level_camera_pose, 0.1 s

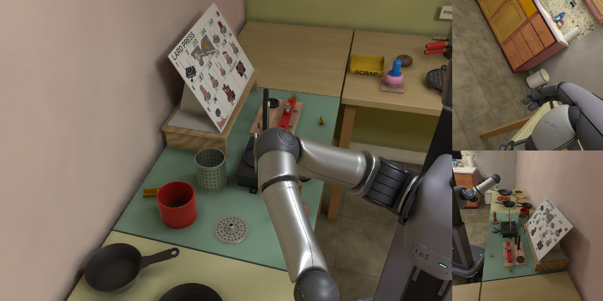R 123 786 258, -3 100 -9, 2 -9 -100, 58, tips 13 4 105, 20 74 105, 5 75 105, -9 34 55. Base. Camera 943, -3 65 76, 100 5 0
R531696315497600491502491400058t500500500i500500500m500500500r500500500 B500500500

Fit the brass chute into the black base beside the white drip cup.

R515698311490597479487478403058t500499500
